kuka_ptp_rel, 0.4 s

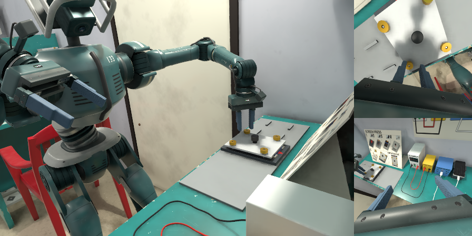R joints 55 62 -15 141 -101 87 33, 395 -195 1112, 70 40 -59, 52 -85 4, 110. L joints 101 69 -110 103 -88 80 -9, 437 366 871, 0 0 -100, -67 -74 0, 33. Torso joints 337. Base. Camera 810 -392 1234, -64 68 -35, 75 65 -10

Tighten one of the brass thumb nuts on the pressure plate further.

R: PTP_REL {A1 0.17, A2 -0.05, A3 -0.05, A4 -0.01, A5 0.04, A6 0.10, A7 0.06}
L: PTP_REL {A1 0.68, A2 -5.68, A3 -0.83, A4 3.66, A5 0.50, A6 -1.18, A7 49.59}
L: GRIP(35.3)
